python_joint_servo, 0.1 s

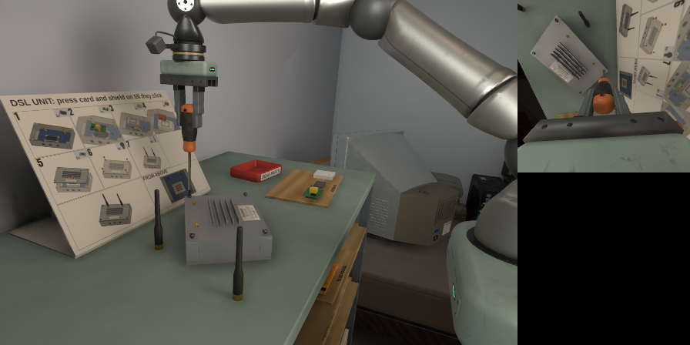R joints 26 53 63 66 -45 85 -61, 666 45 218, 0 0 -100, 100 -1 0, 31. Torso joints 477. Base. Camera 228 651 322, 39 -88 -28, -91 -42 4
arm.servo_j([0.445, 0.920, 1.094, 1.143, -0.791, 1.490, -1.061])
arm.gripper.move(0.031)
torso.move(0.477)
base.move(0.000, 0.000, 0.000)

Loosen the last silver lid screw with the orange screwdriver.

arm.servo_j([0.470, 0.967, 1.185, 1.144, -0.872, 1.523, -1.532])
arm.gripper.move(0.022)
